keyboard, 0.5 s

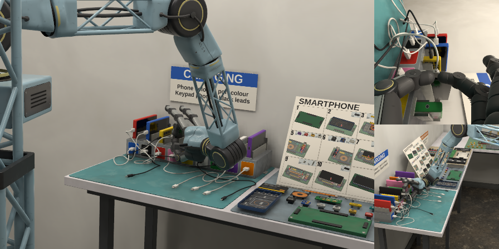R -25 394 1735, -61 3 79, 5 -100 8, 4, tips 0 -16 159, 30 95 176, 0 12 162, -30 95 176. Camera 495, 1 20 98, 100 -5 0

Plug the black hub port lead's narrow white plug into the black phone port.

> r1 w2 x4 thumb 0 -5 2 index 0 8 -4 middle 0 7 4 ring 0 8 -4
